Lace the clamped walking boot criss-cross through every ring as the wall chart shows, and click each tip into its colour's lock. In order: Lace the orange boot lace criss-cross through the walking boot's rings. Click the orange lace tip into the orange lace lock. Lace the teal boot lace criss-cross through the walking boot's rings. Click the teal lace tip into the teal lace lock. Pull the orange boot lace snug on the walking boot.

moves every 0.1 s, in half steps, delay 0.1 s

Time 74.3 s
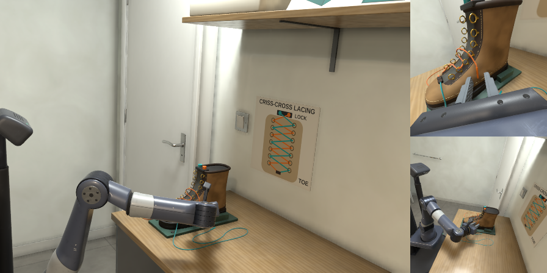C512 R502642582494531595598483511028e423608526

R499486502
R498488501
hold
hold
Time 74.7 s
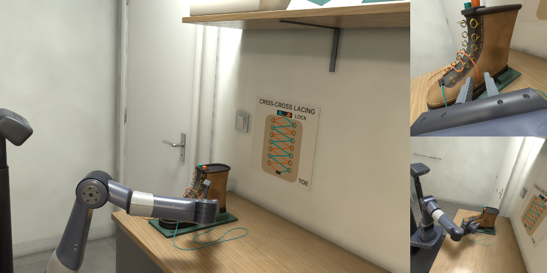C512 R502640582494531595598483511028e422608526

hold
R497490505507492509494
R497482511512482519500
R496482516513480523500
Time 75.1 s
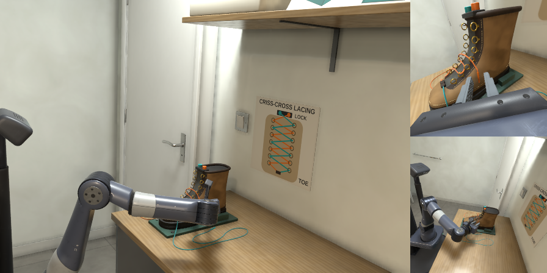C512 R502638583486526595598490517022e427610527

R496484516512484519500
R496488509508490512500
hold
hold
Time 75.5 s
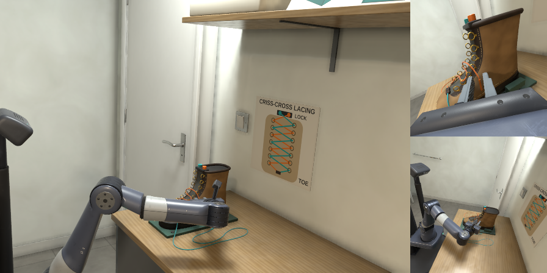C512 R501636586476519595597498525022e432613527

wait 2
R497502505500500500492
R496506507500500500478
R497504505
hold
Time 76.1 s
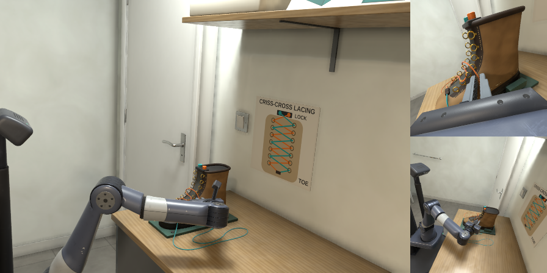C512 R501637587476519595597498524004e432613528

hold
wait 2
R502496491498504501500
R503494480495508506500
R502488470485518515500
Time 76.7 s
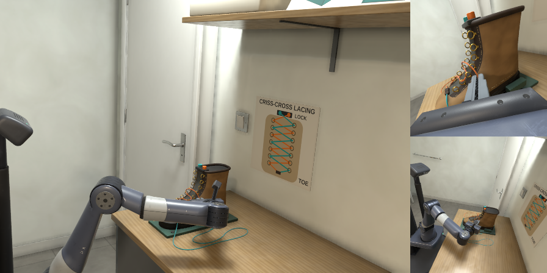C512 R501637586477519595597499523003e432612528

R502482464476532526500
R501478460470540532500
R501478460466544535500
R501478460467546537500
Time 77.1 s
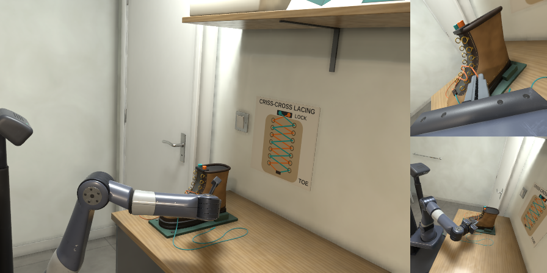C512 R502633579493532594598518501003e422608525

R500476463469546536500
R497476470471546537500
R493472475476550538500
R489470482479552537500
